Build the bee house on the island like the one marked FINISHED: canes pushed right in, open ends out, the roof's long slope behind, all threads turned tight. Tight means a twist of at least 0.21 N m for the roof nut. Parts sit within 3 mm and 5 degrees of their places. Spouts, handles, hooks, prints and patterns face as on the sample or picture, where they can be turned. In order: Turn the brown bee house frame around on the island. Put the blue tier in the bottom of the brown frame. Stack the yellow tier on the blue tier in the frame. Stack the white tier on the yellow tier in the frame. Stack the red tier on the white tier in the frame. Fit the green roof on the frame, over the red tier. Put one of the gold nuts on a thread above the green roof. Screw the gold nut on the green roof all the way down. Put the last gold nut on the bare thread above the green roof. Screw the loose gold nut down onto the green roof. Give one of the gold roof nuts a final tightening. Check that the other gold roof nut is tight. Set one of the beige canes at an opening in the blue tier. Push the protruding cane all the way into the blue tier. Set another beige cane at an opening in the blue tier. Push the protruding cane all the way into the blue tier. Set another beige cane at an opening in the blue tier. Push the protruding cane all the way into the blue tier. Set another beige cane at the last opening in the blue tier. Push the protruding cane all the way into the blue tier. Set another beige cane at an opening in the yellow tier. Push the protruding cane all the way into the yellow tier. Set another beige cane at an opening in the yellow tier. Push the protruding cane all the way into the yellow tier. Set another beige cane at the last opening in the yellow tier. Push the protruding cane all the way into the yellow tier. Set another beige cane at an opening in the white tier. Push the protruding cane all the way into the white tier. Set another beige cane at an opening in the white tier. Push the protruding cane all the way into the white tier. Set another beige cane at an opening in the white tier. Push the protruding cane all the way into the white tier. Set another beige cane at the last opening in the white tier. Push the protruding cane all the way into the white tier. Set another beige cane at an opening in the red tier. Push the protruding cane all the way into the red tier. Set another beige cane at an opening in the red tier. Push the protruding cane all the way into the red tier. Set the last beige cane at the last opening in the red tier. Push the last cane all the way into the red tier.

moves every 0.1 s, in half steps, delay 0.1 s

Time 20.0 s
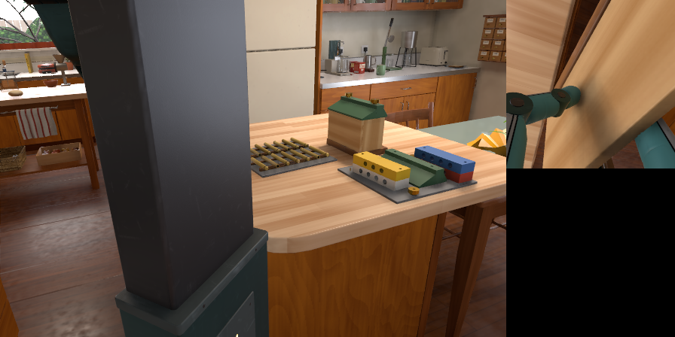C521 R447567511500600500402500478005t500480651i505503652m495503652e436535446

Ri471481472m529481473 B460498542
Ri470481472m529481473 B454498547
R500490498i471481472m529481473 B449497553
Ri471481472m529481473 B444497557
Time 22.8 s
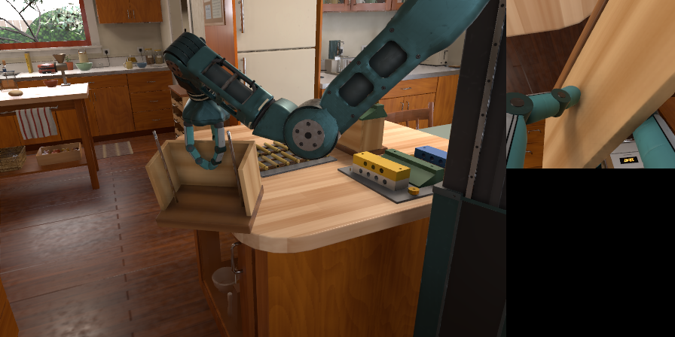C521 R479567437499600499474499404005t500480651i505503652m495503652e533538394

Ri471480472m529481473 B473499499
Ri471480472m529481473 B463499494
Ri471480472m529480473 B454500490
Ri471480472m529480473 B446500489
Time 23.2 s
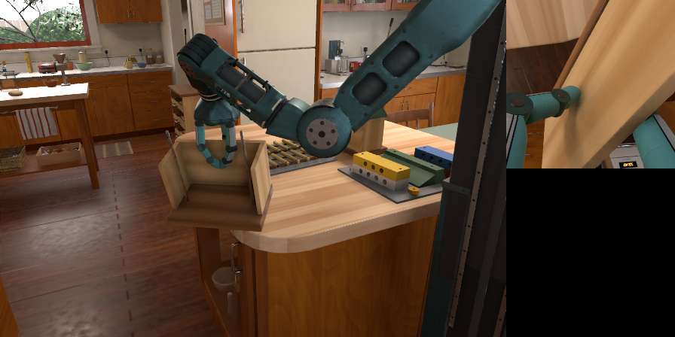C521 R490567444499600499474499403005t500480651i505503652m495503652e546538402

Ri471480472m529480473 B440501490
Ri471480472m529480473 B436501490
R500492502i471480472m529480473 B434501491
Ri471480472m528480473 B434501492
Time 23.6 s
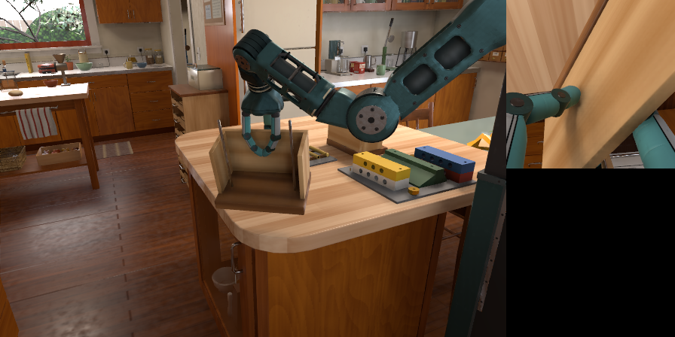C521 R516566459499600500473500404005t500480651i505503652m495503652e567536420

R490500524i471480472m528480474 B436501492
Ri471480472m528480474 B439502492
Ri471480472m528480474 B445502494
Ri471480472m528480474 B452501497
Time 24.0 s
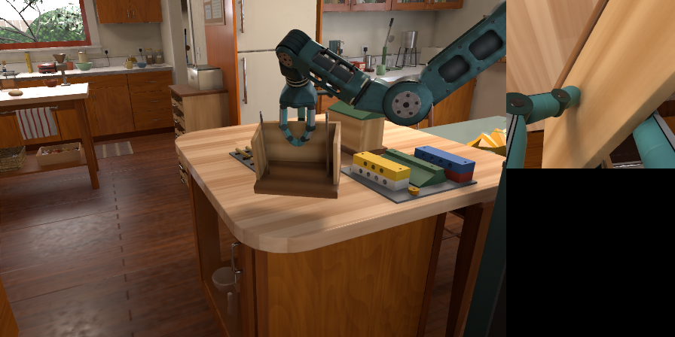C521 R537568481500600499471499404005t500480651i505503652m495503652e589535438

Ri471480472m528480473 B461501499
Ri471480472m528480473 B471501498
Ri471480471m528480473 B482501499
Ri471480471m528480473 B492501500
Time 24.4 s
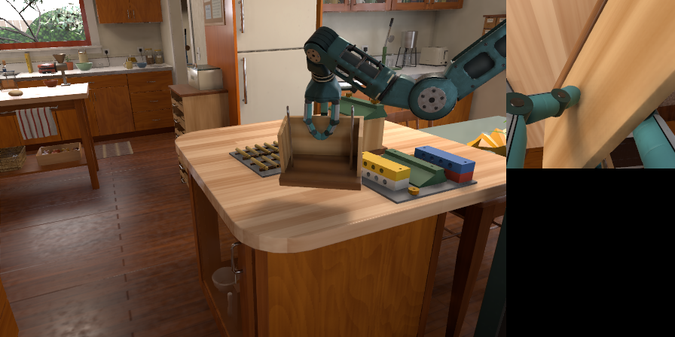C521 R551566486499600500470499405005t500480651i505503652m495503652e600535445

Ri471480472m528480474 B494501491
Ri471480472m528480474 B487501473
R506488498i471480471m528480473 B478502456
R518484504i471479472m528480473 B473502448
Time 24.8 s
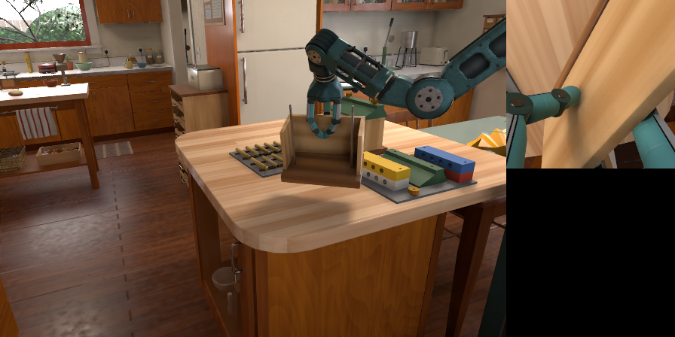C521 R557568498500600500463500407005t500480651i505503652m495503652e606535453

Rt500520490i471479472m528480473 B473502451
Ri471479471m528480473 B479502462
Ri471479471m528480473 B489501480
Rt500521489i471479472m528480473
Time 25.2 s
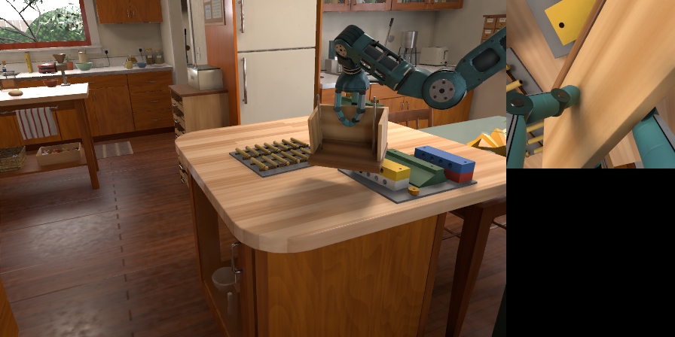C521 R578566518499600499452498412005t500480652i505503652m495503652e617535465

R482494482i471479472m528480473
Rt500523487i470483474m529483474
hold
hold
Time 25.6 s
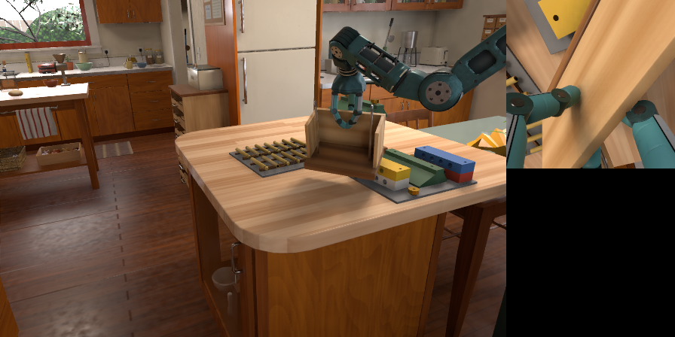C521 R574567514500600500453500412005t500480651i505503652m495503652e617535465

hold
hold
hold
R496492494500500500500
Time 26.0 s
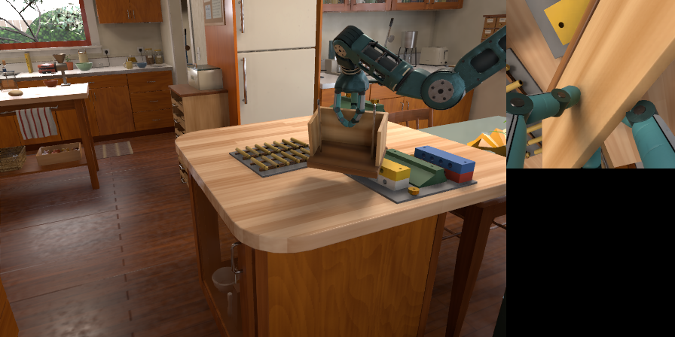C521 R575567516499600499453499412005t500480651i505503652m495503652e617535465

R502490496 B500500500
R500490492500500502500
R492490482500498506500
R474492464502496510500
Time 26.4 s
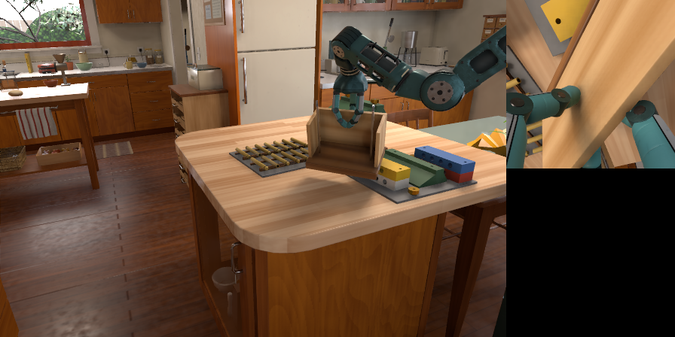C521 R574567514498600500453499412005t500480651i505503652m495503652e617536464

R457496444506496512500
R447498429506496514500
R445498429506496516500
R455502440506496516500
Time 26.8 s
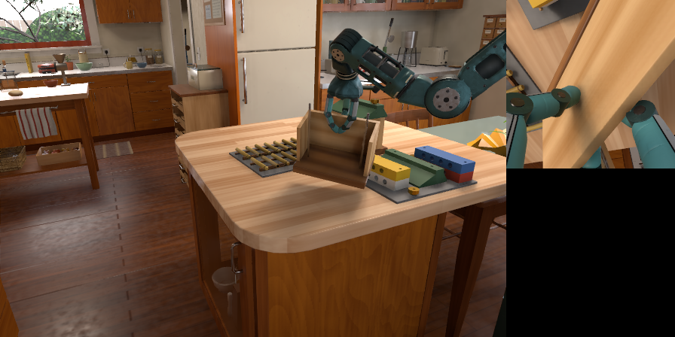C521 R562568501488599505456499410005t500480651i505503652m495503652e616539455

R467512452506496514500
R478526468504496510500
R490538480500498506500
R498538490
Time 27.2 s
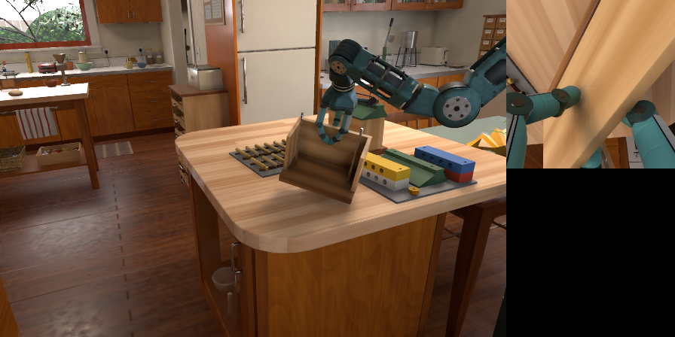C521 R556575494481598508458500409005t500480651i505503652m495503652e617542449

R502532494
R504530496
R504526496
R504524496
